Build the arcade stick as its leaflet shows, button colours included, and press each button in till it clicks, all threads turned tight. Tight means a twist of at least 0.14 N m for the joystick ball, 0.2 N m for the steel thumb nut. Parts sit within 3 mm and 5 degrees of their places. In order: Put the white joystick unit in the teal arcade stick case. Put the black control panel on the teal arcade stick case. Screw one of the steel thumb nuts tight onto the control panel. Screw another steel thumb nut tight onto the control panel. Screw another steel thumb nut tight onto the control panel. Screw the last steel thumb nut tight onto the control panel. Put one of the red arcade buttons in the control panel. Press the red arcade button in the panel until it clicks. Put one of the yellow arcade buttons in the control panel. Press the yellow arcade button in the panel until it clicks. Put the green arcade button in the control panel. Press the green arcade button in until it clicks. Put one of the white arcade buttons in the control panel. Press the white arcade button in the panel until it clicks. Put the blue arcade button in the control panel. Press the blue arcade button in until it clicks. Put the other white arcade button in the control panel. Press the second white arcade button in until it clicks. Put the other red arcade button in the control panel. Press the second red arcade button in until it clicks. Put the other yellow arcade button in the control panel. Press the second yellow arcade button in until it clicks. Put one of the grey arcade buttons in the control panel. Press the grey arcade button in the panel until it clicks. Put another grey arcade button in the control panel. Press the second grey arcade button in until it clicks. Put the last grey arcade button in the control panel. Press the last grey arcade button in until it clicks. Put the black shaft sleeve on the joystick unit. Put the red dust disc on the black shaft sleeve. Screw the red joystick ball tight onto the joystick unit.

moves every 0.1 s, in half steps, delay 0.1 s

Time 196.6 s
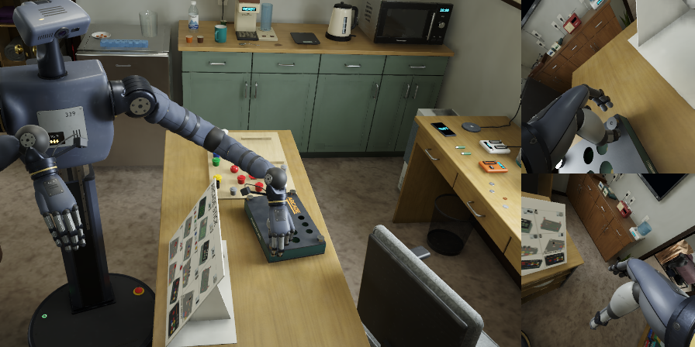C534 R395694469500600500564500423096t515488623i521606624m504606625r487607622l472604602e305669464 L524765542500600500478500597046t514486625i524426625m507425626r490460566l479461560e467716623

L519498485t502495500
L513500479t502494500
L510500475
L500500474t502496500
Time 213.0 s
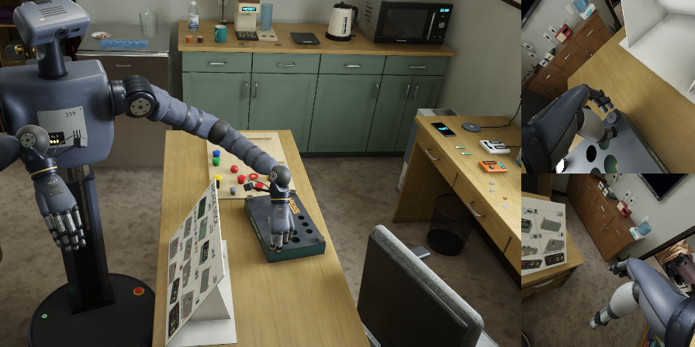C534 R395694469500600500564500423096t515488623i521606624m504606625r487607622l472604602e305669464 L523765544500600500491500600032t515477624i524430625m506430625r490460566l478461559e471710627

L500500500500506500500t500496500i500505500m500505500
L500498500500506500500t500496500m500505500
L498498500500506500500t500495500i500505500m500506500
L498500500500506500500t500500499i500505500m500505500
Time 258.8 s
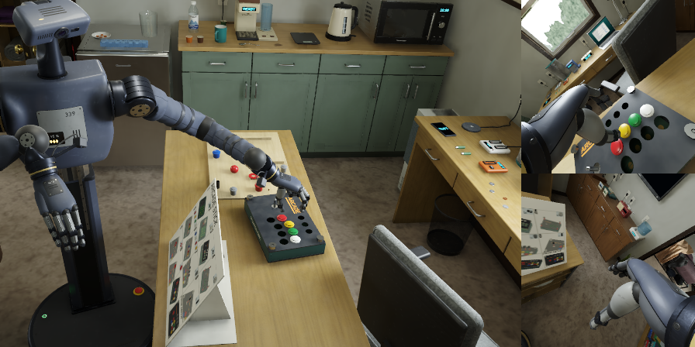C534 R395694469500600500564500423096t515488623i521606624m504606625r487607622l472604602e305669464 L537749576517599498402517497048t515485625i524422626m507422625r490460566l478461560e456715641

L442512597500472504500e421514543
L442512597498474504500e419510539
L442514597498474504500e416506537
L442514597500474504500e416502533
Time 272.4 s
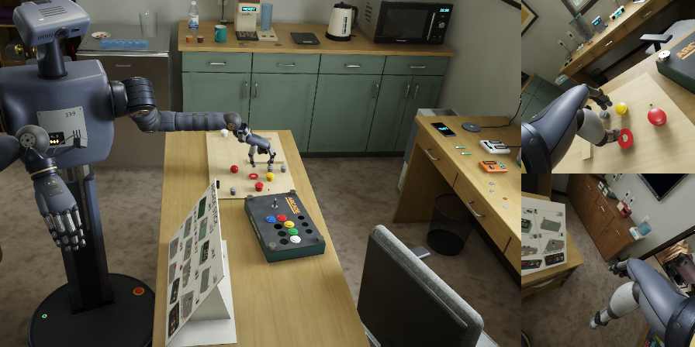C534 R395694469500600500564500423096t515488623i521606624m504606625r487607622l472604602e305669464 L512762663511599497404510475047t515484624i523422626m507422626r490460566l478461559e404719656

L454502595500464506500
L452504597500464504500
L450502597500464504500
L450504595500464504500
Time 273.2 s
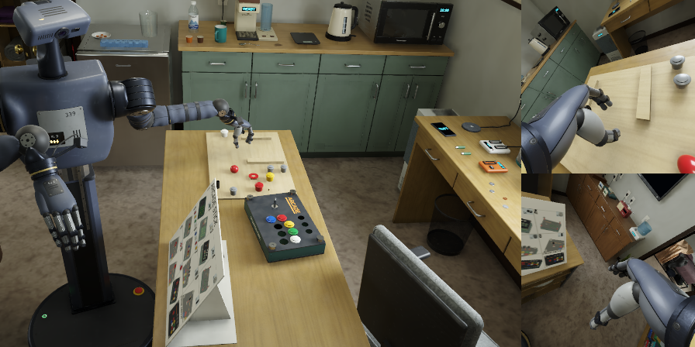C534 R395694469500600500564500423096t515488623i521606624m504606625r487607622l472604602e305669464 L491764704506600500429504429047t515484624i523422626m507422626r490460566l478461559e396717657

L450502595502464504500e520506499
L450504595502466504500e526506500
L450506591500466504500e528494508
L453504587500464506500
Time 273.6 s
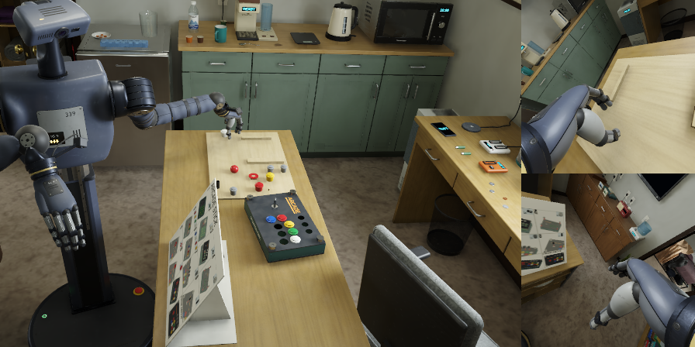C534 R395694469500600500564500423096t515488623i521606624m504606625r487607622l472604602e305669464 L480764725503600500450502413047t515484624i523422626m507422626r490460566l478461559e399716658

L459506578500466506500
L466508566500470504500
L475514551502482502500
L482516537
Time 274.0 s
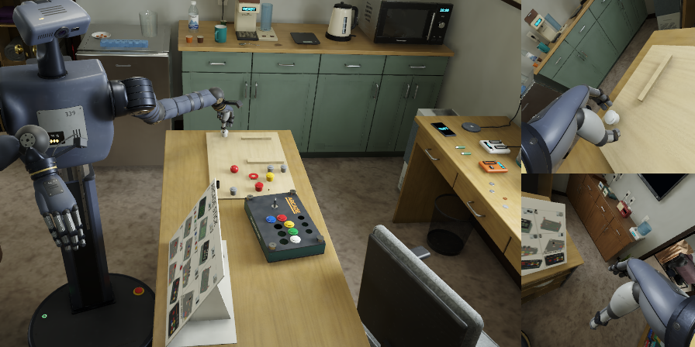C534 R395694469500600500564500423096t515488623i521606624m504606625r487607622l472604602e305669464 L472766741500600499471499404047t515484624i523422626m507422626r490460566l478461559e406712661

L489510519
L496502506
hold
hold
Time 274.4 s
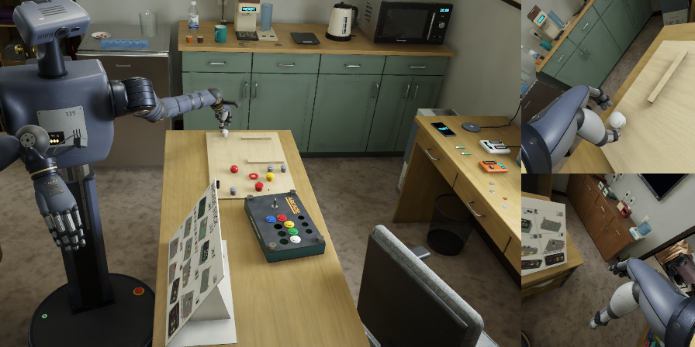C534 R395694469500600500564500423096t515488623i521606624m504606625r487607622l472604602e305669464 L470768744500600500472500404047t515484624i523422626m507422626r490460566l478461559e408711662

L500512500t500496500i500505499m500505499
L500524500t500495500m500506499
L500524500i500505500
L500518500t500496500i500504500m500505500
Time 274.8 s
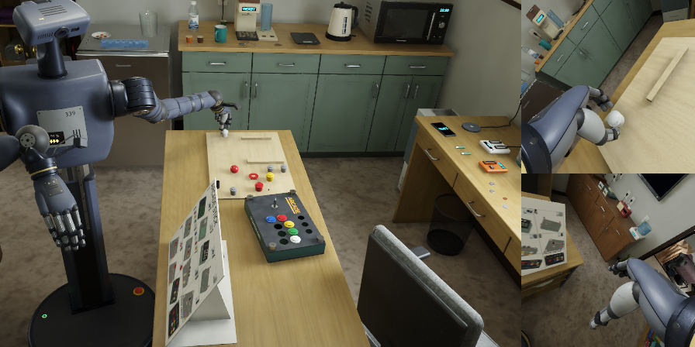C534 R395694469500600500564500423096t515488623i521606624m504606625r487607622l472604602e305669464 L470771744500600500472500404039t515481624i523426625m507427625r490460566l478461559e409712662

L500510500t500496500i500504500m500504500
L500504500i500505500m500504500
Lt500496500m500504500
Lt500501500i500504500m500504500
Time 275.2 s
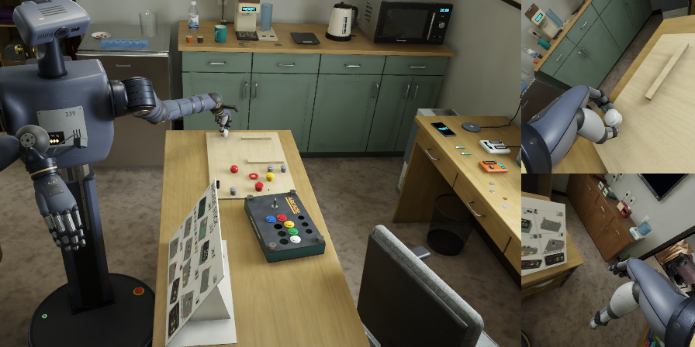C534 R395694469500600500564500423096t515488623i521606624m504606625r487607622l472604602e305669464 L470773744500600500472500404031t515478624i523431625m507432625r490460566l478461559e410712661

Lt500498500i500501500m500501500
Lt500491498i500503499m499503499r500500498l501499499
L500498498t501483496i500505499m499505498r500500497l501499497
L502478492t501482495i499507498m499506497
L505454484t502483496i499509498m500508497r500500497
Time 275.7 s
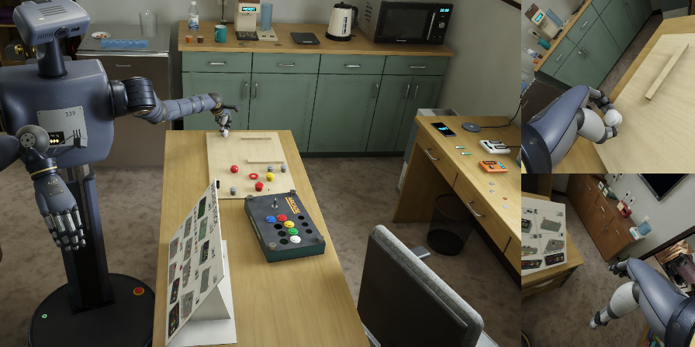C534 R395694469500600500564500423096t515488623i521606624m504606625r487607622l472604602e305669464 L470773744500600500472500404029t515476624i524432625m506433625r490460565l479460558e410712661

L512444463500508500500i499510497r500500497l501500498
L522448437498518500500l500500498e469526480
L529462416498526500500r500500497l500500498e470536472
L534474406500532500500i498509498r500499497l500500498e468530474
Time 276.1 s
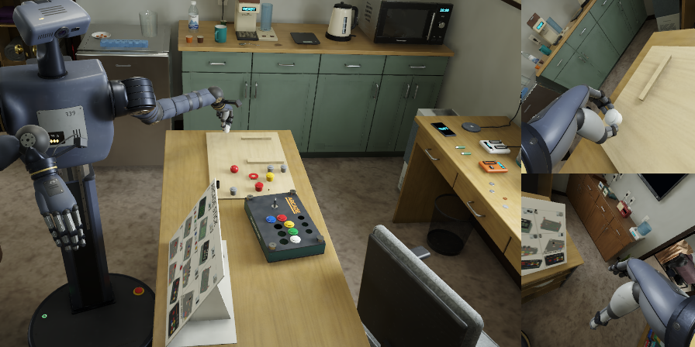C534 R395694469500600500564500423096t515488623i521606624m504606625r487607622l472604602e305669464 L472762736500600500466500406028t515475624i524432625m506434625r490460561l479460555e404714660

L534486400500534500500
L536492396498534500500r500499497l500499498
L537494394498532500500
L536494396498532500500
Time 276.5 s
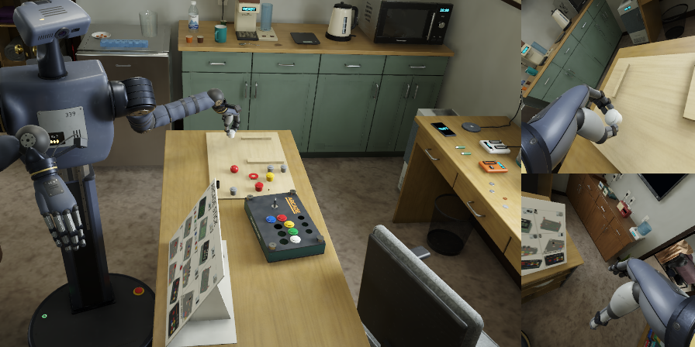C534 R395694469500600500564500423096t515488623i521606624m504606625r487607622l472604602e305669464 L479758716500600501445501416028t515475624i523432625m506434625r490459558l478460553e397720655

L536496396498532500500r500499499l500499499
L538494396498532500500
L536494396498532500500
L536494396498530500500r500498499
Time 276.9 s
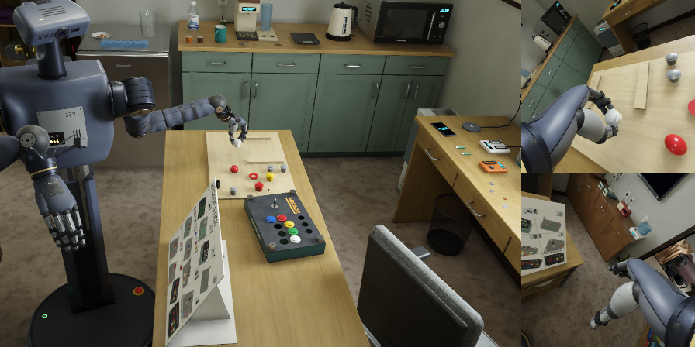C534 R395694469500600500564500423096t515488623i521606624m504606625r487607622l472604602e305669464 L487757694500600501428501431028t515475624i523432625m506434625r490459557l478459552e394723651

L536494396500530500500
L536494396500532500500
L536494398498532500500
L536492398498530500500
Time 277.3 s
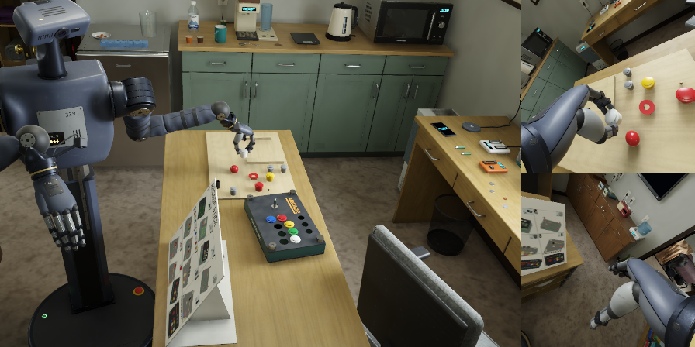C534 R395694469500600500564500423096t515488623i521606624m504606625r487607622l472604602e305669464 L495756671500600501414501449028t515475624i523432625m506434625r490457556l478458551e396725649

L536492398498530500500e528496508
L536492396500530500500e531494510
L534494398500532500500
L534494396498532500500
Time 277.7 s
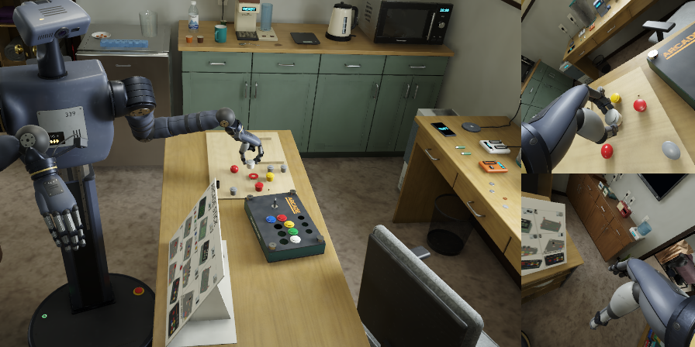C534 R395694469500600500564500423096t515488623i521606624m504606625r487607622l472604602e305669464 L502754649500600501405500469028t515475624i523432625m506434625r490457556l478458551e401725650

L536492398498530500500
L538492396498530500500
L536492398500530500500
L534492398500532500500
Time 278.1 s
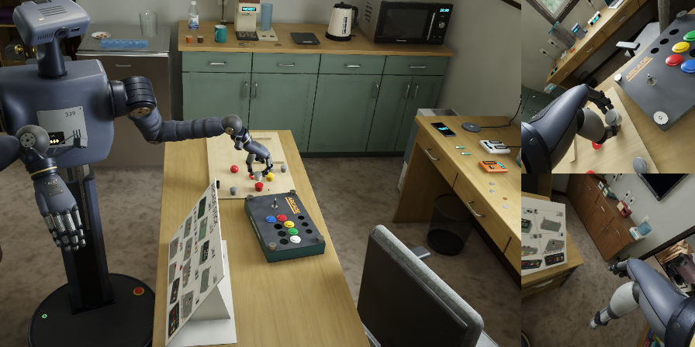C534 R395694469500600500564500423096t515488623i521606624m504606625r487607622l472604602e305669464 L510753627500600500400500492028t515475624i523432625m506434625r490457556l478458551e412727649

L534492398500532500500
L536494396498530500500
L536492396498530500500
L536494398500532500500
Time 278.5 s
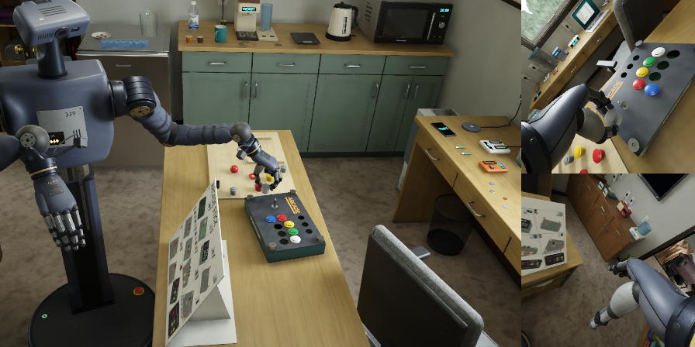C534 R395694469500600500564500423096t515488623i521606624m504606625r487607622l472604602e305669464 L517751605500600500401500515028t515475624i523432625m506434625r490457556l478458551e426727646

L534498400500534500500
L534504404498534500500
L529516414498528500500
L524528427500520498500
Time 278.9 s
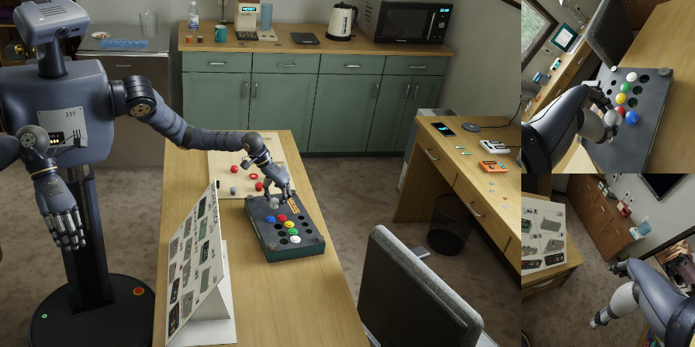C534 R395694469500600500564500423096t515488623i521606624m504606625r487607622l472604602e305669464 L525751584500600500408499538028t515475624i523432625m506434625r490457556l478458551e442725640

L515538453498510498500
L507538476498504500500
L502524492
L500508498
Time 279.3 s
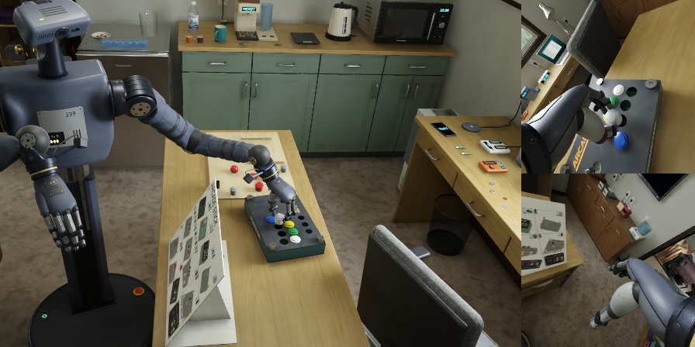C534 R395694469500600500564500423096t515488623i521606624m504606625r487607622l472604602e305669464 L528758573500600500412500547028t515475624i523432625m506434625r490457556l478458551e447726634

hold
hold
L498506502
L498512502
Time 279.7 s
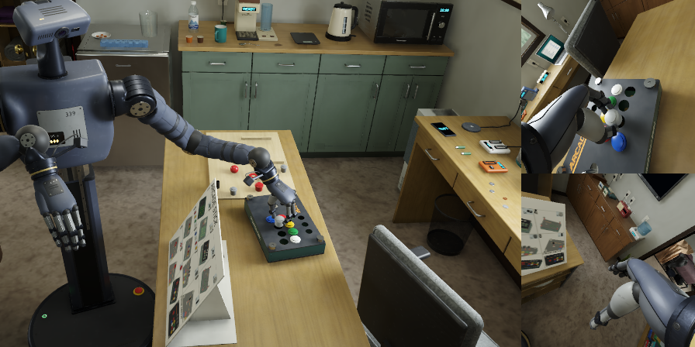C534 R395694469500600500564500423096t515488623i521606624m504606625r487607622l472604602e305669464 L529759572500600500412500547028t515475624i523432625m506434625r490457556l478458551e447726634

L498516502
L500514502
L500514500
L500514500
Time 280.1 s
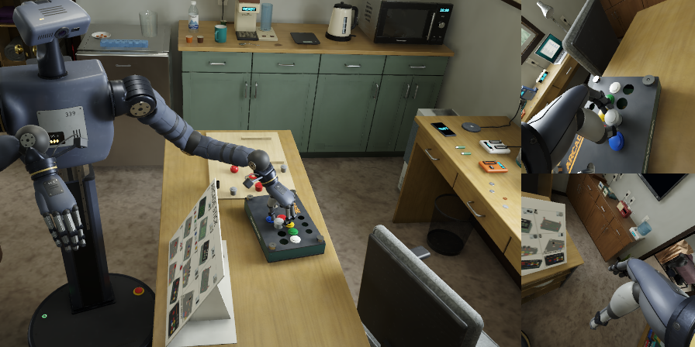C534 R395694469500600500564500423096t515488623i521606624m504606625r487607622l472604602e305669464 L528762573500600500412500547028t515475624i523432625m506434625r490457556l478458551e446727634

hold
hold
L500500500t500483496m500506498
hold
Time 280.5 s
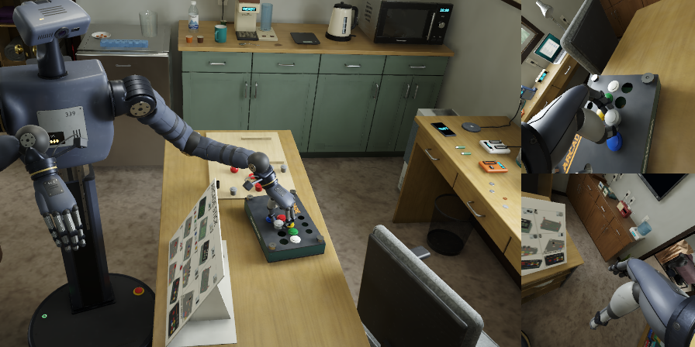C534 R395694469500600500564500423096t515488623i521606624m504606625r487607622l472604602e305669464 L528764573500600500412500547028t515476624i523432625m506434625r490457556l478458551e445728634

Lt500487497i499507498m500505499
Lt501496499i500502499m500502499
L500498500t501501500i500499500m500499500
Lt501502500i500498500m500498500
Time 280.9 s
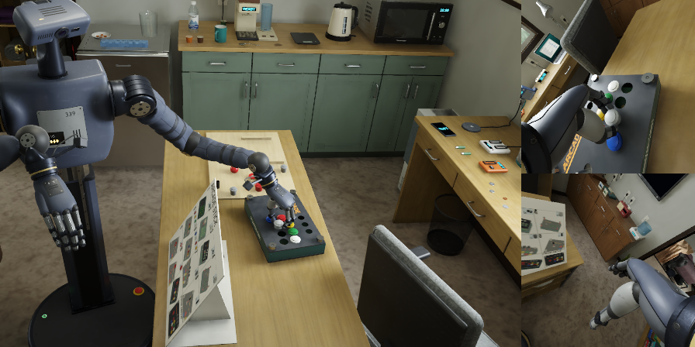C534 R395694469500600500564500423096t515488623i521606624m504606625r487607622l472604602e305669464 L528764573500600500412500547028t514476624i523432625m506433625r490457556l478458551e445728634

L500496500500500498500t500502500i500497500m500497500
L500488500496500494500
L500482500495500490500t500501500
L508482496493500486500m500498500r500501502l500500502
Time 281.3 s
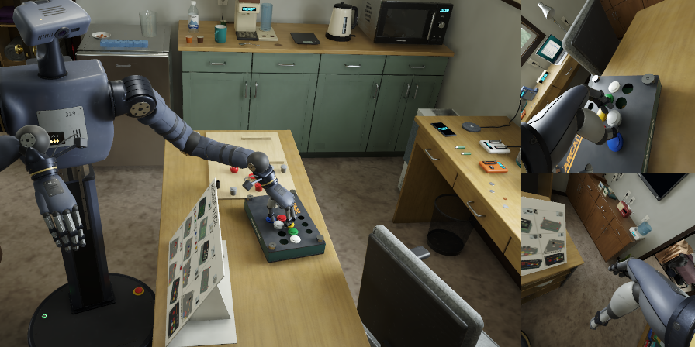C534 R395694469500600500564500423096t515488623i521606624m504606625r487607622l472604602e305669464 L528763572502600499412502547034t515478624i524429625m506430625r490457556l478458551e445728634

L519488489491500483500m500498500r500502506l501502505
L523496485491500483500r500502504l500501503
L523506485493500486500i500499500r500502507l501502505
L515512491495500490500l501501504
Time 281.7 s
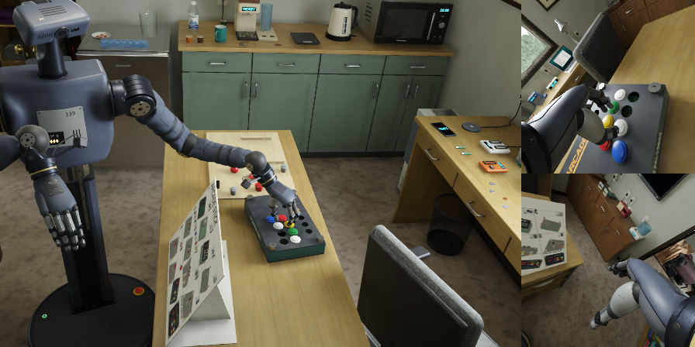C534 R395694469500600500564500423096t515488623i521606624m504606625r487607622l472604602e305669464 L532760570513599493413514547035t515479624i524428625m506428625r490459560l478460555e442730633

L504516496r500501505
L500518502l500500502
L500522502l500500501
L500522502
